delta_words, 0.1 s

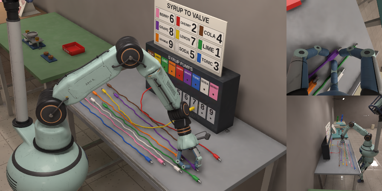R 214 1093 1195, 27 84 -47, -56 -26 -79, 29, tips 0 -23 133, 19 11 132, -20 11 132. Base. Camera 1101, 0 52 85, 100 0 0

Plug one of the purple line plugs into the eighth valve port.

R away 1 close 6t500505499i496498500m504498500 B500500500
